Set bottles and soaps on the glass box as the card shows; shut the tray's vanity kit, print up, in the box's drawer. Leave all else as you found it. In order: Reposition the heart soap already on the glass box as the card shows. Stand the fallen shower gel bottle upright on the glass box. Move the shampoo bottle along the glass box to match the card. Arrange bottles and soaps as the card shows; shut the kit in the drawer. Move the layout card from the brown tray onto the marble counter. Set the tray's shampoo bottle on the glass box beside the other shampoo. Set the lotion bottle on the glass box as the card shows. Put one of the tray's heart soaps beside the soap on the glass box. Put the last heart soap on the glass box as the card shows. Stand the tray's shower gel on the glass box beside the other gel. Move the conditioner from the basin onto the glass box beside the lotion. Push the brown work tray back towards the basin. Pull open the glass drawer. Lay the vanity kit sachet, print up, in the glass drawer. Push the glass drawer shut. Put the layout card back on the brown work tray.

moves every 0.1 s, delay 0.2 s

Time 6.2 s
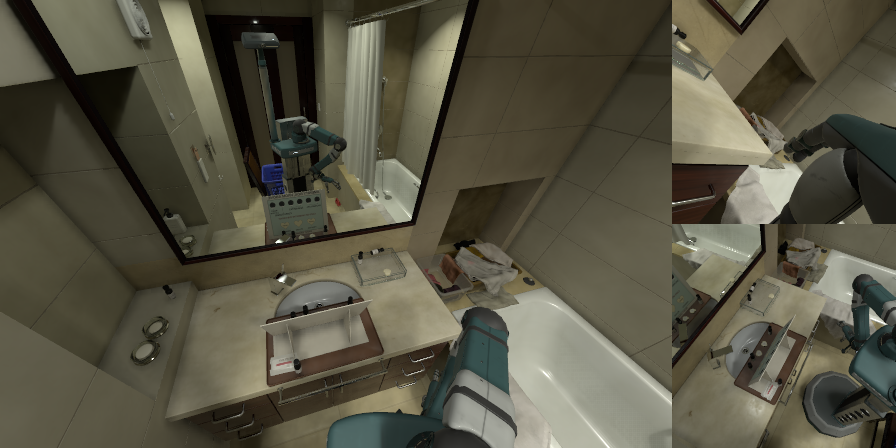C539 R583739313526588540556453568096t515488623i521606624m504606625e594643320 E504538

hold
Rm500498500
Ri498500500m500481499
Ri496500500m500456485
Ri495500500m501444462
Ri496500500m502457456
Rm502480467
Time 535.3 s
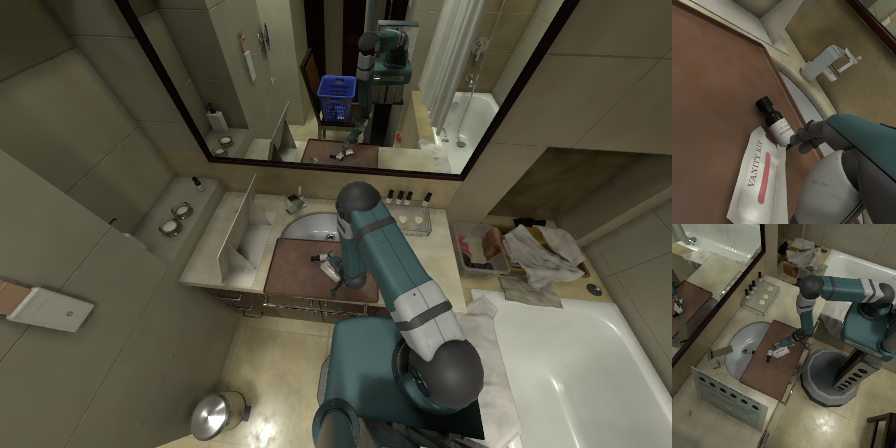C555 R500732349499600509457491590096t515476617i521617618m504618619e513594329 E508555

R506485509501511509500
R503491506500507505500
hold
R501500500
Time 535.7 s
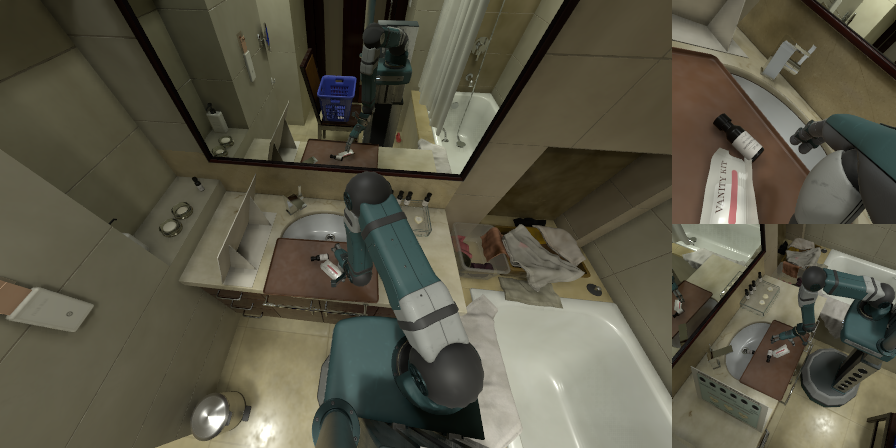C555 R502724353487599510474486596096t515476617i521617618m504618619e516589329 E508555

hold
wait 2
R497502501501497498500t500502501i500493504m500494504
R494504502502494496500t500511506i500487507m500488507
R491507503502489492500t500511506m500488506
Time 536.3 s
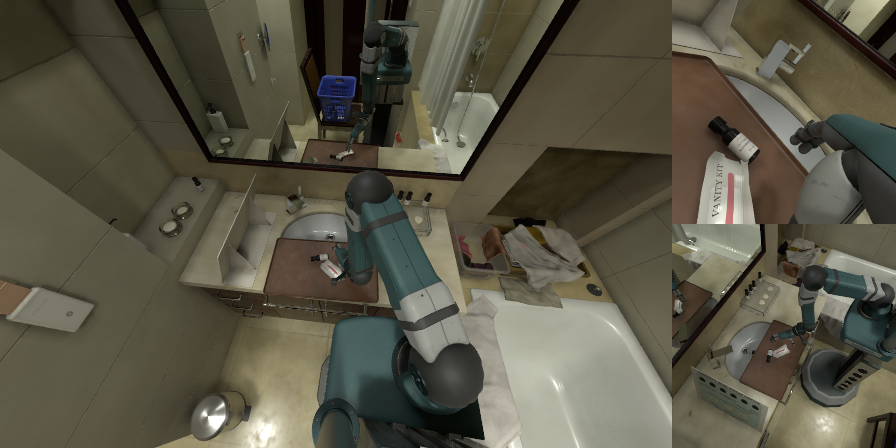C555 R502725353487599511473486595096t515477617i521616618m504617619e516589329 E508555

R488510503503486489500t500510505i500488505m500488504
R486511503503484489500t500513503i500490502m500488501
R486510504503484489500t500512502i500491501m500488500
R488508503503487491500i500488500m500489500
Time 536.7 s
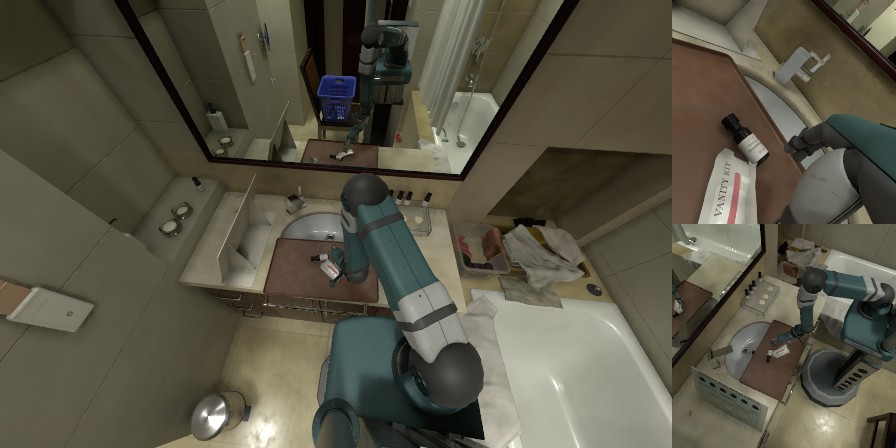C555 R498728354499599513454488588096t515489623i521601625m504601626e513591328 E508555

R492505501502491494500t500512500i500489500m500488500
R496502501t500511500i500489500m500488500
Rt500511500i500489500m500488500
Rt500510500i500489500m500490500
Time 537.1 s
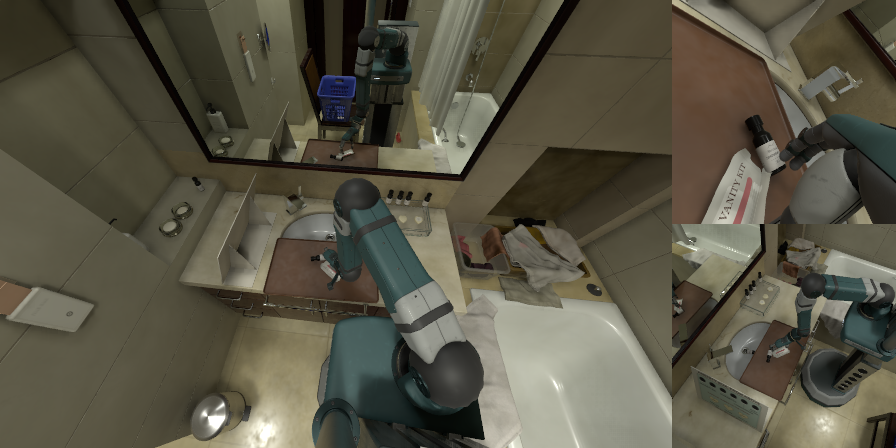C555 R495731355506598516442490581071t515502625i521588626m504588625e510593328 E508555

Rt500510500i500495500m500495500
Rt500503500i500499500m500499500
Rt500507499i500493499m500496499
Rt500502500i500498500m500498500
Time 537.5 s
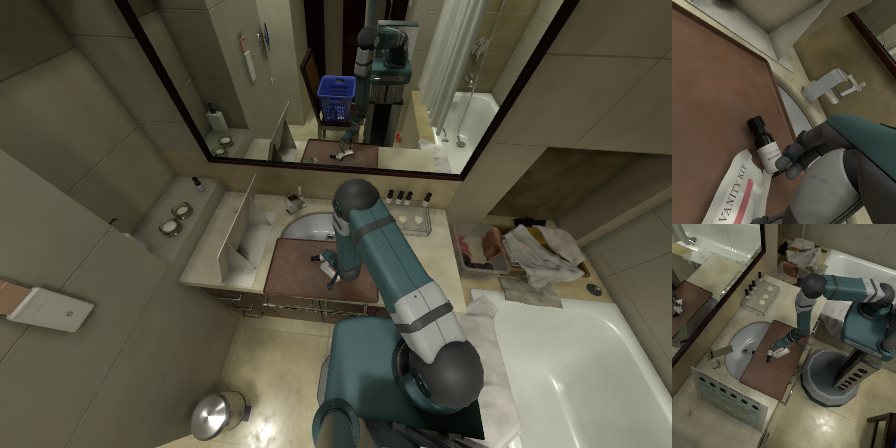C555 R494731355506598516442490581048t515515625i521578626m504578625e510593328 E508555

Rt500509499i500493499m500496499
Rt501520496i500488498m500493499
R500502500t500499500i500502500m500501500
R500507500
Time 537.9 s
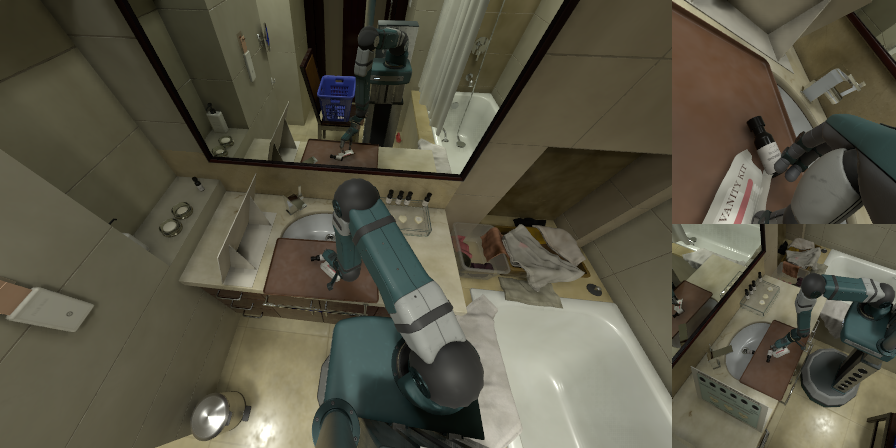C555 R494731355506598516442490581038t515520624i521573625m504575625e510593328 E508555

R500511500
R500513500
R500513499
R500513499
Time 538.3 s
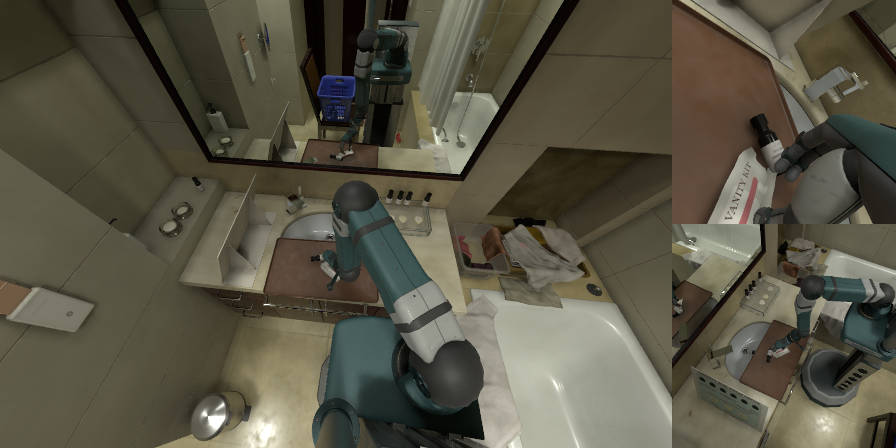C555 R494734355506598516442490581042t515518624i521576625m504576625e510597329 E508555

R500511500
hold
R500502501
hold
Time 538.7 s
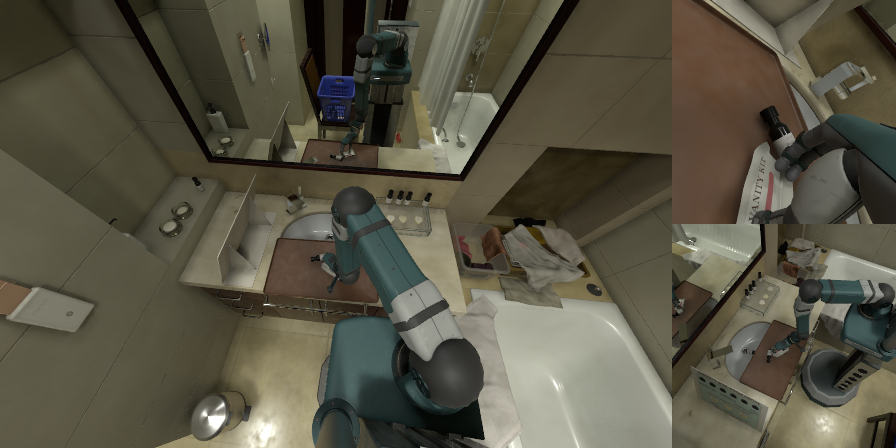C555 R494739355506598516442490581043t515518624i521576625m504576625e509601329 E508555

hold
R500501500
R500506500
R500510500
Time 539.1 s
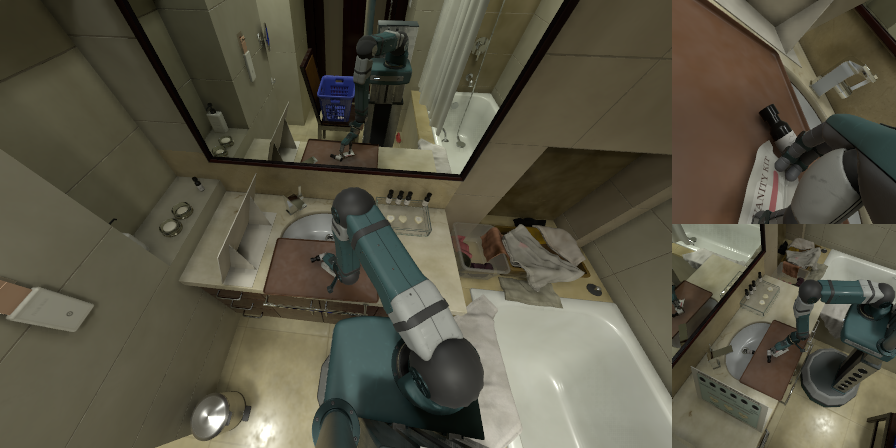C555 R494739355506598516442490581043t515517624i521576625m504576625e509601329 E508555

R500511500t500501500
Rt500500501
R500510500
R500510500
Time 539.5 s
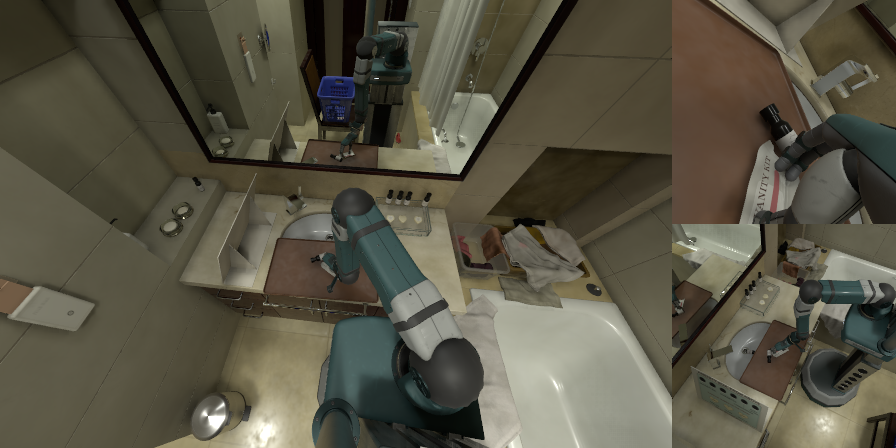C555 R494740356507599515442491581043t515518624i521576625m504576625e509602330 E508555

hold
hold
Rt500496501i500502500m500502500
R499512501t500495501
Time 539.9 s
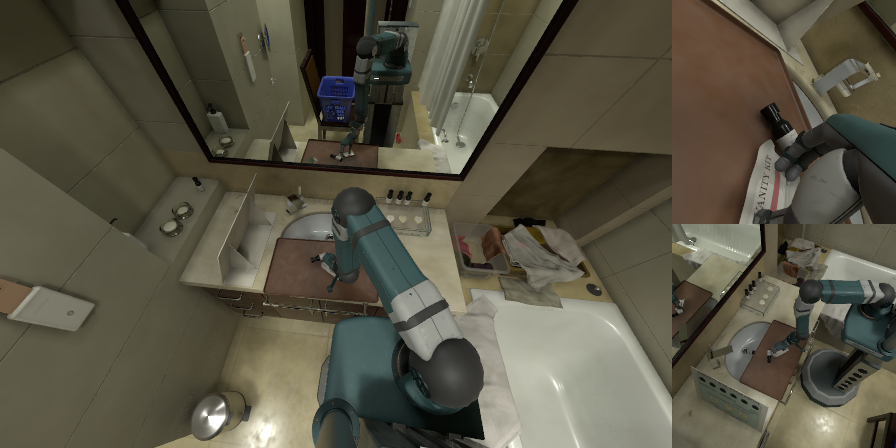C555 R494739356507599515442492581042t515519624i521576625m504576625e509601330 E508555

R499514502t500492501i500504500m500504500
R498515502501500500500t500492501m499505500
R498516502t499491501i500503500m499506500
R498516502t499489501i500503500m499508500
